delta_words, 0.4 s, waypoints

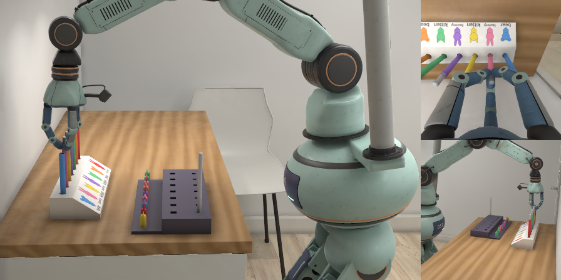R -325 403 1463, -3 100 -4, -43 -5 -90, 2, tips 0 -8 145, 8 4 145, -9 5 145. Base. Camera 558, 0 26 97, 100 -2 0

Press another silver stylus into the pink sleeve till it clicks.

R up 9 tipaway 1 tipright 1 open 4t500496500i503502500m498502500
